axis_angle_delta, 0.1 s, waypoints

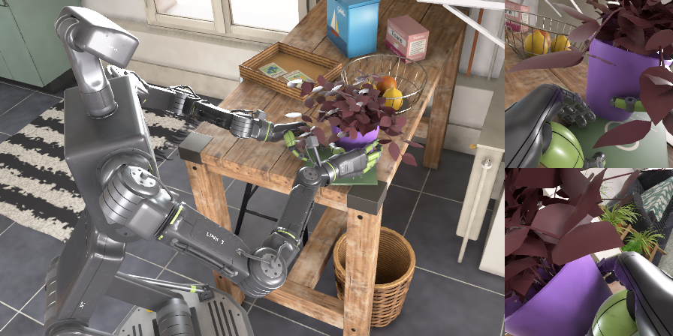R 637 -12 67, 49 84 -24, 87 -48 11, 96, tips 14 -15 121, 20 109 123, 4 109 123, -12 104 121, -28 103 103. L 540 48 25, 43 -70 -56, -89 -42 -17, 42, tips 14 -17 122, 21 -73 126, 4 -74 125, -13 -88 122, -34 -117 92. Camera 140 -993 949, 15 74 -66, 95 -28 -10

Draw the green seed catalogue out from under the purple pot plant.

right position: 0.0 0.1 0.0; rotation: -0.65 -0.75 0.12 0.3; gripper: 9.4; thumb: 0.3 0.5 0.1; index: 0.1 -0.3 0.1; middle: 0.0 0.0 0.0; ring: 0.0 0.0 0.0; little: 0.0 0.0 0.0
left position: 0.0 0.1 -0.5; rotation: 0.85 -0.42 -0.33 0.5; gripper: 4.3; thumb: -0.4 0.2 0.1; index: 0.0 0.0 0.0; middle: 0.0 0.0 0.0; ring: 0.0 0.1 0.0; little: 0.0 -0.1 0.0
